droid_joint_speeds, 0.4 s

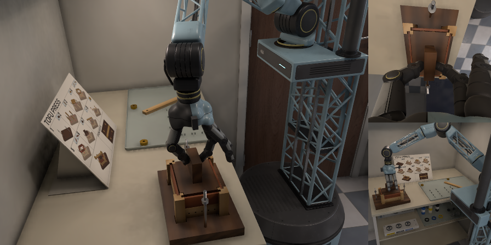R joints -18 57 45 80 -40 61 -110, 614 551 171, -4 0 -100, -100 0 4, 21, tips 0 -23 175, 30 108 170, 0 21 178, -30 95 176. Torso joints 581. Camera 752 1290 687, -13 -87 -48, -98 18 -4

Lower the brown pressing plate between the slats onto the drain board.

[-0.02, 0.07, -0.04, 0.01, -0.04, -0.08, 0.02, 0.96, 0.000, 0.000, 0.000, 0.000, 0.000, 0.000, 0.000, 0.000, 0.000, 0.000, 0.000, 0.000, 0.000]
